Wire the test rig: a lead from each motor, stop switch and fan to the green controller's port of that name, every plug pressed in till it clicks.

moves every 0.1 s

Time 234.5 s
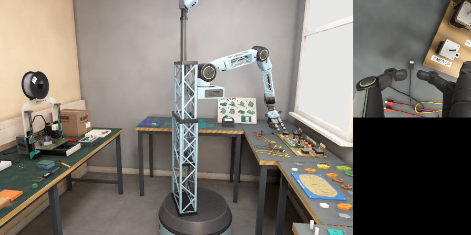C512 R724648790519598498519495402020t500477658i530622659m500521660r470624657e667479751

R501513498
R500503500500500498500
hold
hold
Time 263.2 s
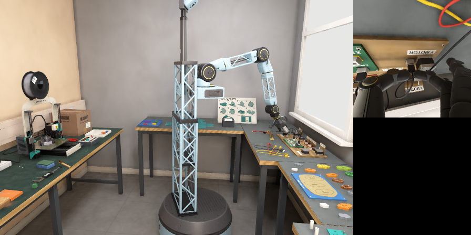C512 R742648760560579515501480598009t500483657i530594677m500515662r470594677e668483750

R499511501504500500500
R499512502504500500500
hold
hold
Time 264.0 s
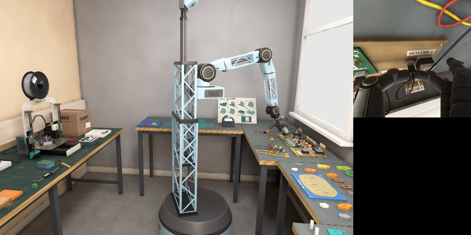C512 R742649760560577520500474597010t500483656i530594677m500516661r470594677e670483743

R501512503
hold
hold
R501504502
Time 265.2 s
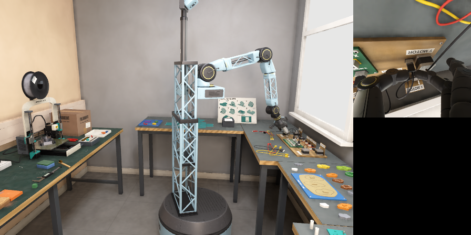C512 R742648760560577521501473596013t500481656i530595676m500517662r470594677e670483742

R500499500500499500500t500499501i500517491m500501498r500517491
R500496500499497497500t500500502i500517490r500523486
R500493499497495494500t500500502i500516490r500519487
R500494500490492491500i500514489
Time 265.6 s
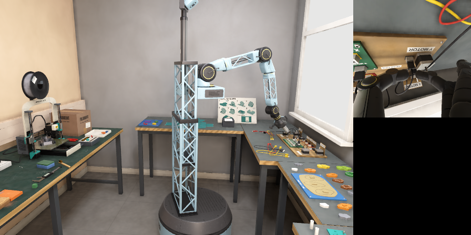C512 R742646760563574522494477597014t500480657i530615665m500518660r470619662e670482743

R501496502484490489500i500511491r500507494e486507549
R502498504483492491500i500507494r500504496
R503499502486495494500t500501500m500498500r500503497
R502499501492498497500
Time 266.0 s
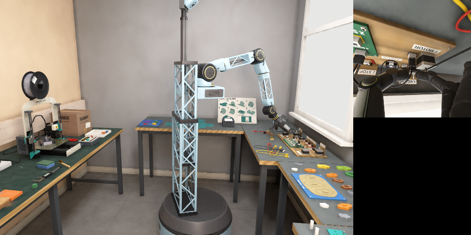C512 R743645761569571514481499598013t500481658i530624657m500517660r470621660e664485761

Rt500504498i500498502m500492496r500502498
Rt500501500i500501500m500498500r500504497
R500501499
Rt500505498i500498501m500492497r500501499
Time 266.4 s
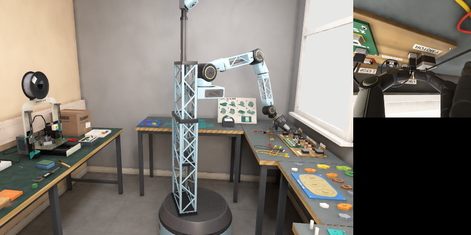C512 R743645761570571513482500598008t500483657i530624658m500514660r470623658e663485764

R500500500t500500501i500500499m500499501r500502498
Rt500501500i500502498m500499500r500501499
R500500500t500500501i500503497m500504502
R500502500m500502501
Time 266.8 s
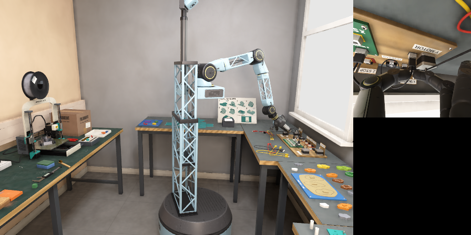C512 R743645761570570513482500598005t500484658i530620661m500512660r470624657e663485764

R500504500i500503497
R500505500i500503497
R500504500i500503497
R500504500i500503497
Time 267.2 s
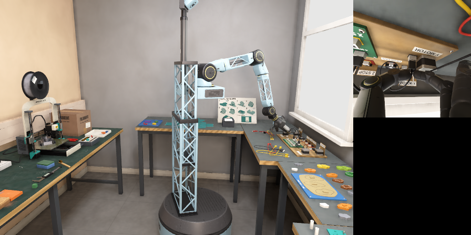C512 R744647761570570513482500598005t500484658i530617663m500513660r470624657e663487764

R499504500i500503497
R499505500
R499506500i500505496
R499508500i500506495
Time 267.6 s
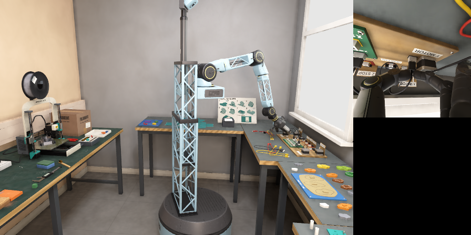C512 R744648761570570513482500598004t500485656i530617664m500512660r470624657e663488765

R499509500t500500502i500506495
R499509500i500505496
R499511500t500499503i500505496m500501501
Ri500505496
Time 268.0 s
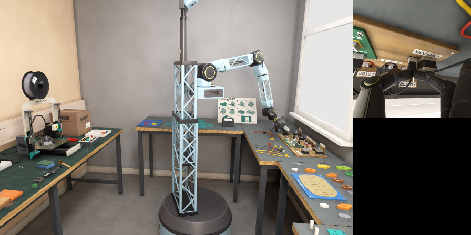C512 R744648761570570513482500598004t500486656i530622659m500513659r470624657e664489765

Rt500498503
Rt500500501i500500499m500497499r500498502
Rt500501500i500495504m500494498r500493506
R499510500t500502500i500493506m500493497r500493506
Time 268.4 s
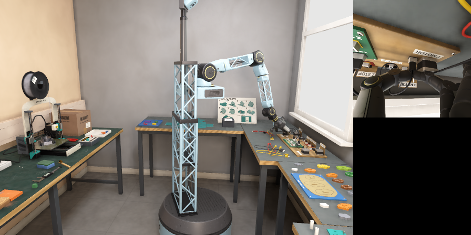C512 R744649761570570513482500598001t500486655i530621660m500510658r470620661e664489765

R499503501t500500501i500497503m500498499r500497503
R498495500t500496502i500502498m500504501r500503497
R494485497t500494503i500506495m500507502r500506495
R489475491t500494502m500507502
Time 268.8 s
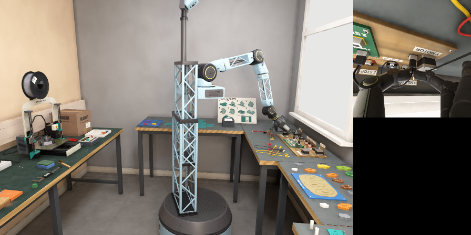C512 R742645760570571513482500598008t500483657i530623658m500514659r470620661e663486764

R485469482501500501500r500505496
R481470479503501503500t500499501m500502501r500503497e500462472
R474478500508503508500t500499500m500502500
R467488527512505512500t500499500m500501500
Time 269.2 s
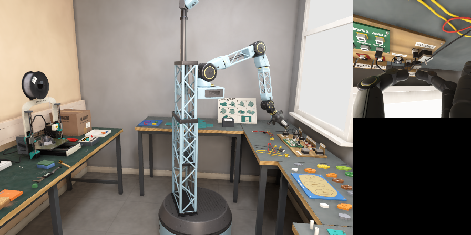C512 R732634757565574516485491598014t500480658i530625657m500518660r470624657e662471755

R463495544513507516500
R462499547513509518500
R463501545513511520500
R463501545512512521500
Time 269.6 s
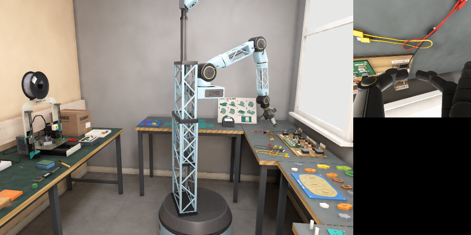C512 R716633776547585523505472596015t500480657i530625657m500518660r470625657e660462750

R463502546509513522500
R463502547507514521500
R462503548504514520500
R462505547501514518500
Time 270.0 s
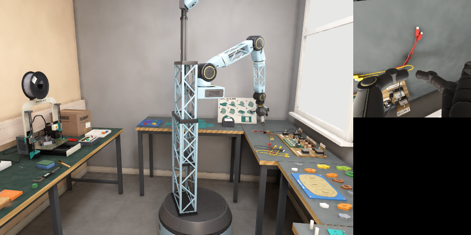C512 R699635796525594522533470589015t500480658i530625657m500518660r470625657e657459754

R465510544499512515500
R468516539498510512500
R480521525498507508500
R491522511499503504500
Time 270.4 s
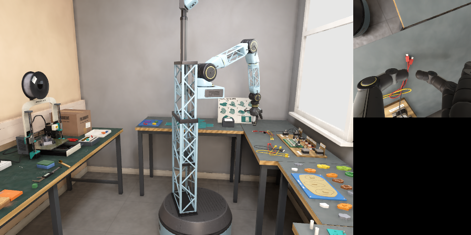C512 R688642809514598516549479585015t500480658i530625657m500518660r470625657e650463771

R497515502500501502500
R500505500
R500500500
hold
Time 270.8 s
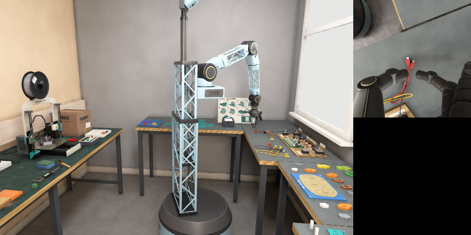C512 R687645810513598516550479584015t500480658i530625657m500518660r470625657e652467772

R500502500500499501500
R496508502497497505500
R492516504493494509500
R490520506490492507500
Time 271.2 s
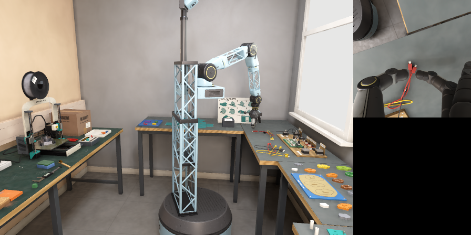C512 R685650810503599510546489588015t500480658i530625657m500518660r470625657e651471775

R490521505488492503500
R493521503490495500500
R498521501495497499500
R506515497498499499500
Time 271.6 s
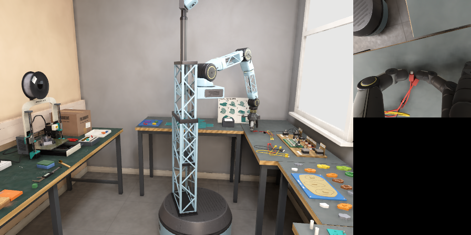C512 R683659811502600499539500592015t500480658i530625657m500518660r470625657e644480789

R512507494
R508502496500500500500
hold
hold
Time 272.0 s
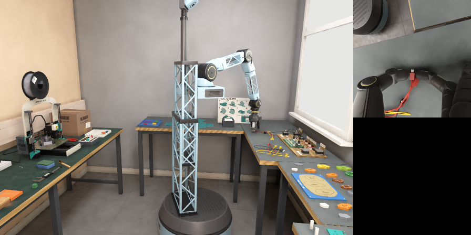C512 R686660810502600499539500592015t500480658i530625657m500518660r470625657e646483789

Rt500502500m500498500
Rt500505500m500495500
hold
Rt500504500m500495500
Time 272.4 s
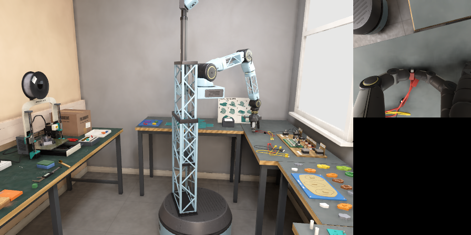C512 R686660810502600499539500592008t500483658i530625657m500515660r470625657e646483789

Rt500499500m500498499
Rt500502498i500498502m500494496r500496504
Rt500505496i500493506m500490493r500493506
Rt500507496i500491508m500489494r500493506
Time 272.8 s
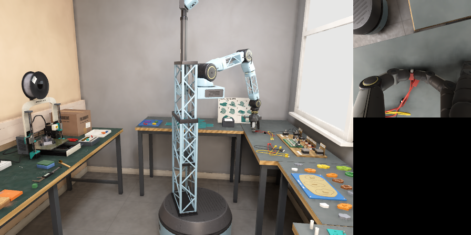C512 R686660810502600499539500592006t500483657i530621661m500513659r470620661e646483789

Ri500491507m500489495r500492506
Ri500491507r500492506
Rt500507497i500491507r500492506
Rr500492505
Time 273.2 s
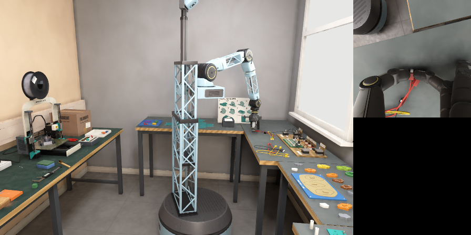C512 R686659810503600500539499592006t500484657i530615665m500513659r470613666e646482788

R499501498i500493505r500492505
R499498498r500492505
R499494498m500489494r500492505
R499486499r500492505
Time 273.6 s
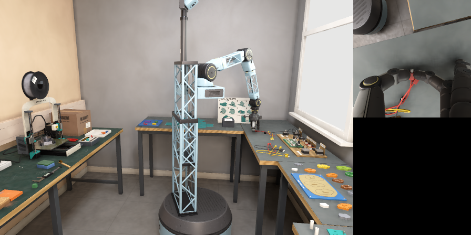C512 R686657810503600500539499592006t500484657i530609669m500513659r470605671e646481788

R499480499r500493504
R500484500
hold
Ri500499501r500497501
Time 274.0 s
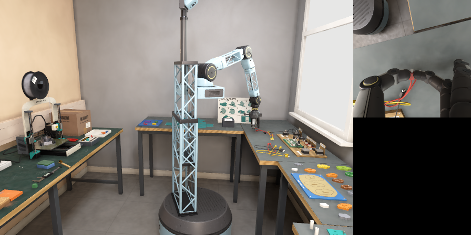C512 R686652810502600499539500592006t500484657i530608670m500513659r470600674e644476788

hold
Rr500497501
Rr500497501
hold
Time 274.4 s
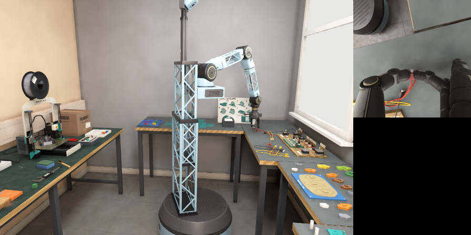C512 R686652810502600499539500592006t500484657i530606672m500513659r470596676e644476788

hold
hold
hold
hold
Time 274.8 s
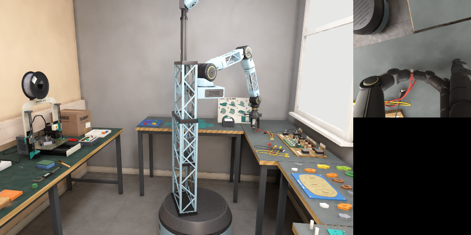C512 R686652810502600499539500592006t500484657i530606672m500513659r470595676e644476788

R493502489503498499500
R487504479506495497500
R487504475509492496500
R490504478511490495500
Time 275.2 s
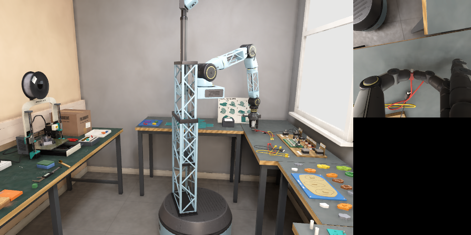C512 R681654803507599509531489595006t500484657i530606672m500513659r470595676e650473778

R491504480511489494500
R492503480511488493500
R491502476511483492500e528506444
R491503471509479491500e525508445
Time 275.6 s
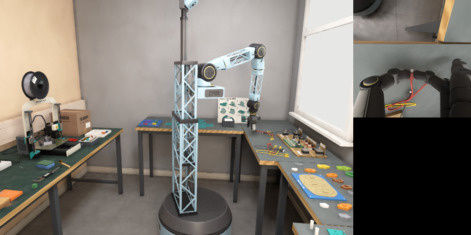C512 R678655794513595527507472596005t500484657i530606672m500513659r470595676e663474756

R492502468503476492500e515505463
R494501466496474493500e503497488
R495500467488474497500
R496501468481476502500
